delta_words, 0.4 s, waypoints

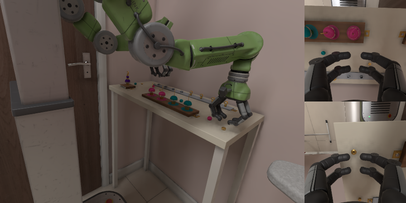R 284 233 511, -1 100 0, -65 -1 76, 21, tips 19 -18 130, 18 18 131, -18 18 131, -18 -18 131. L 54 151 865, 0 100 -1, -65 1 76, 21, tips 18 19 130, 18 -18 130, -18 -18 130, -18 17 130. Base. Camera 257, 2 32 95, 100 -7 0

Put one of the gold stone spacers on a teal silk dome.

R down 4 near 3 tipaway 0 open 1t500500501i500500500m500500500r500500500 L down 2 away 2 tipaway 0 open 1t500500500i500499501m500499501r500501501
